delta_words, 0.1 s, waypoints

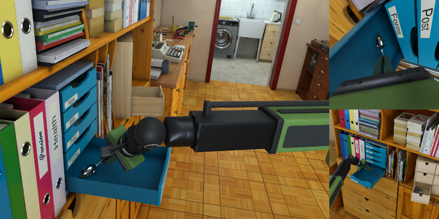R -133 490 741, -49 67 55, -59 -72 35, 6. Camera 1461, 3 39 92, 100 -8 0

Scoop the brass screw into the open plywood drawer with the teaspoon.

R right 8 near 22 cw 12 close 1
